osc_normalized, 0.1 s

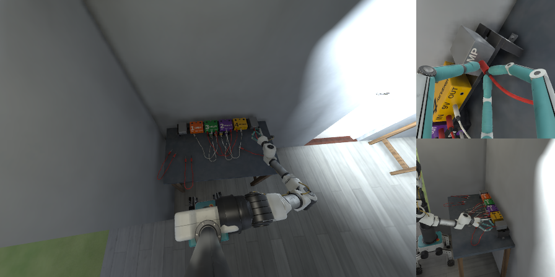R 623 -539 105, 88 -5 -48, -47 4 -88, 14, tips 0 -18 200, 7 8 197, -7 8 197. Base. Camera 33 -21 1188, 47 -7 -88, -15 -99 -1

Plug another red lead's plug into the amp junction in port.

[0.002, -0.001, -0.002, 0.000, 0.000, 0.000, 1.00, 0.000, 0.000, 0.000, 0.000, 0.000, 0.000, 0.000, 0.000, 0.000, 0.000, 0.000, 0.000]
